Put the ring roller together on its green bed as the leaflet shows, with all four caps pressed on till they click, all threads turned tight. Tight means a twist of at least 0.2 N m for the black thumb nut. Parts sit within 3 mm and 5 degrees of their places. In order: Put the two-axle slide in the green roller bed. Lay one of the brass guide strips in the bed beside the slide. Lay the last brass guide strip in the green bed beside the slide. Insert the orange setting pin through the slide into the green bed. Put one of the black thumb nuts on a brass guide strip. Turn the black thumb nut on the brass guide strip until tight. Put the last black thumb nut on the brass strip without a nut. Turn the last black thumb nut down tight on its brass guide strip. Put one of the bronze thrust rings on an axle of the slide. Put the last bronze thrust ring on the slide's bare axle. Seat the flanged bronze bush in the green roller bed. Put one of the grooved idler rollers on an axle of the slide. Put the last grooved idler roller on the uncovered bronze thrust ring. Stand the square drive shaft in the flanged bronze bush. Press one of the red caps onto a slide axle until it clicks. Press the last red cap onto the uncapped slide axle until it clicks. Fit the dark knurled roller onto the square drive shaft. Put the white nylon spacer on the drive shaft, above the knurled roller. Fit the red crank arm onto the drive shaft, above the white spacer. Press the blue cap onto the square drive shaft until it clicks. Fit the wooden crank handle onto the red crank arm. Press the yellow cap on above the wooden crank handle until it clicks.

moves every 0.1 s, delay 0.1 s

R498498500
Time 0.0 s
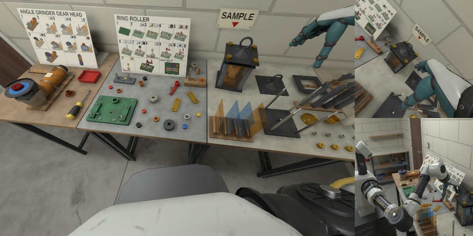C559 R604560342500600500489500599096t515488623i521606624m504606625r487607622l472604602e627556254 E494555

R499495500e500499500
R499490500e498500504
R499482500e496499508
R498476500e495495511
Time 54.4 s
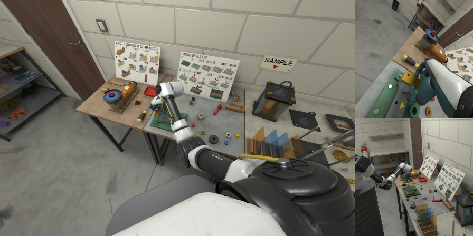C553 R471658374501600499405501532016t518525607i517567608m506545563r490543555l478542551e515617294 E478552

R492526501
R496515500
hold
hold
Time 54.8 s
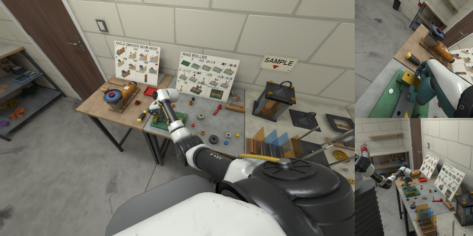C553 R468666375500600499405501531016t518525607i517567608m506545563r490543555l478542551e514616294 E478552

hold
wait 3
R500497499
R500497499500499500500
hold
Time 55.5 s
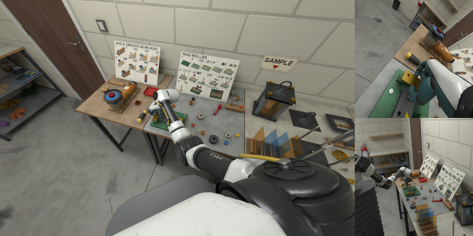C553 R468666375500600500405500531016t518525607i517567608m506545563r490543555l478542551e514617294 E478552

hold
hold
R500499499501499499500t498510496i502488494
R500500498502498499500
R499502498502498499500
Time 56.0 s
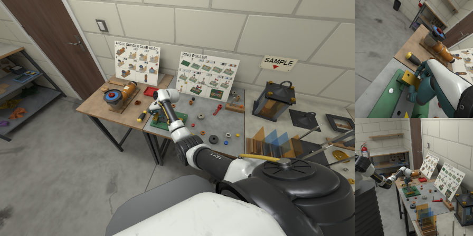C553 R468666375501600500405501530016t517525607i517567608m506545563r490543555l478542551e514616295 E478552

R499503498
R500504499
R500504499
R500504499
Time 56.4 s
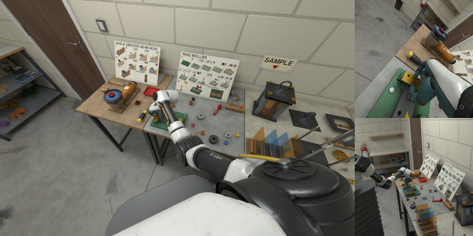C553 R468668375501600501404501528016t516525607i517567608m506545563r490543555l478542551e514617294 E478552

R500504499
R500504499
R500505499
R500505499
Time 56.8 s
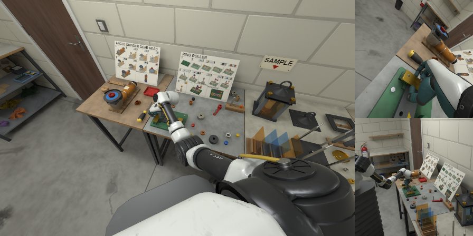C553 R468670375501600501404501529016t516525607i517567608m506545563r490543555l478542551e514617295 E478552

R500504499
R500504499
R500504499
hold
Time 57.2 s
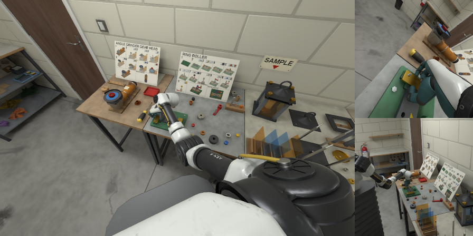C553 R468673375501600502404501529016t517525607i517567608m506545563r490543555l478542551e514616295 E478552

R500498499500500500500
hold
hold
hold
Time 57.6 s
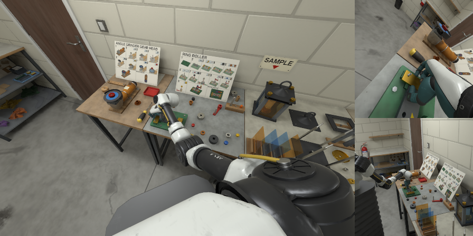C553 R468673375501600502404501529016t517525607i517567608m506545563r490543555l478542551e515617294 E478552

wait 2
R500497499500499500500t501508497i502490496
Rt500503499i501496499
Rt500499500i500501500
R499495499t499497500i500503500
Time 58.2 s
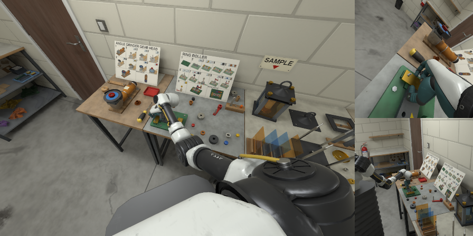C553 R468673375501600502404501528017t517524607i517568608m506545563r490543555l478542551e515617294 E478552

R499489499t498495500i499505500
R499481498t499494499i499506499m500499505r500499502l500499501
R499471498t500498499i499504499m500498507r500498506l501498505
R499464498m500498508r500498504l501499504
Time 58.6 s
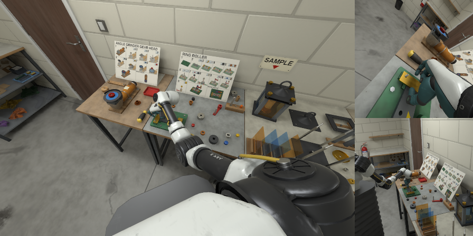C553 R468666375501600502404501528025t516519606i516574608m506544567r490542558l478540552e514617294 E478552

R499465499m500500506r500498506l501499506
R499472499m500501504r500499505
R500484499r500499505l500499504
R500493499m500500501r500500502
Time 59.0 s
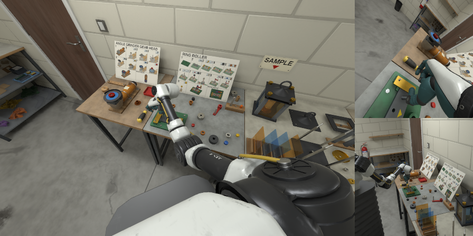C553 R468655375501600502404501528024t516520606i516574607m506544573r490540565l479539559e513616295 E478552

Rm500500501r500500501
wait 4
R499499498
hold
hold
hold
Rt500500501i500501502
Rt501496509i500507511m499501512
Rt503485516i501519517m498512533
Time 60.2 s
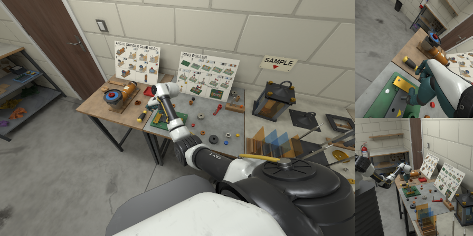C553 R468655375501600502404501528025t516519607i516576609m506544575r490540566l478539560e513616295 E478552

Rt499475515i505526513m499541546
Rt499474507i506517505m501554535
Rt498485501i506506500m502542516
Rt498493499i503504499m502526502
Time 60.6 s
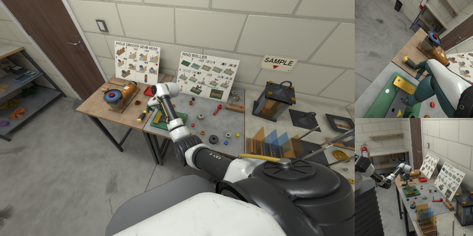C553 R468655375501600502404501528093t517490624i522602625m506595626r490540566l478539560e513616295 E478552

hold
Rm500506499
hold
R503495499500501500500t500512501i500488501m500488500
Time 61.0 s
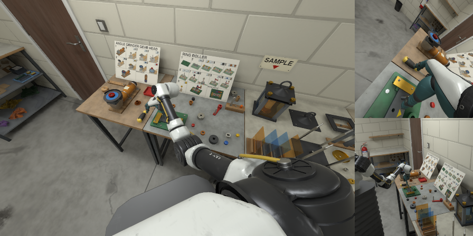C553 R468655375501600502404501528096t515488623i523606624m507606625r490540566l478539560e513616295 E478552

R509489501t500516501
R521478504500503500500t500514501i500488500m500488500
R535466509500506500500t500512500i501489500m500488500
R546459511500509500500t500514500i500488500m500488500
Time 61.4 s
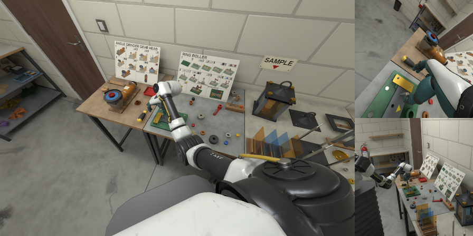C553 R474650376501600502405501531073t515504624i523591625m506592625r490540566l478539560e518617296 E478552

R552459513500510500500t500513500i500488500m500488500
R556462513500512500500t500511500i500488500m500488500
R558466514500515500500t500509500i500488500m500488500
R559472514500518500500t500501500i500499500m500498500
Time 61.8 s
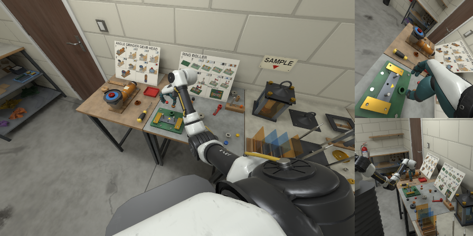C553 R495635382501600502411500545041t515519625i524575626m506576626r490540566l478539560e534617302 E478552

R562478515500520500500t501509498i500496499m500496498r500500498l501501498
R564484515500521500500t500501500i500498500m500498500r500500501l501500500
R566488514500521500500t500507499i500494499m500494499r500500499l500500499
R566491512500520500500t499499501i500499501m500498501r500500501l500500501
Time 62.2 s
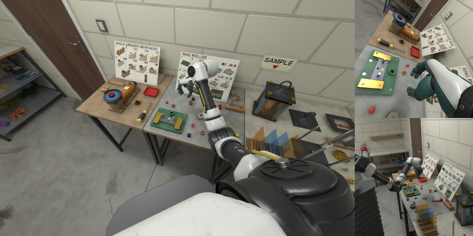C553 R520627388502600501427500568031t515525624i524570625m506571625r490540566l479539559e554614304 E478552

R567494510500520500500t500505500i500498500m500498500
R567496509500519500500t500498500i500501500m500501500
R567499508500519500500t500498500
R567501506500519500500m500501500
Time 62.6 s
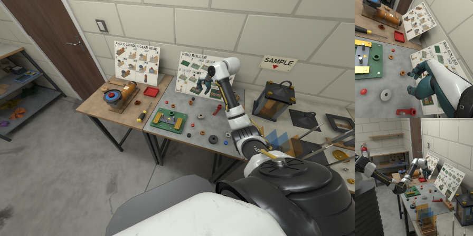C553 R547626393501600500448500585027t515527624i524569625m506569625r490540566l479539560e575608301 E478552

R567502506501518500500
R568503506501518500500
R568505506500518500500
R567508506500518500500
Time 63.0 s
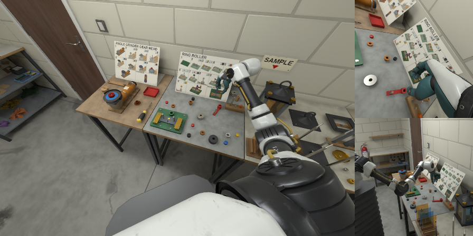C553 R574627396501600500471500596030t515525624i524569625m506570625r490540566l479539560e591600296 E478552

R565512507500518500500
R559522506500518500500
R550537504500516500500
R541550502501514500500
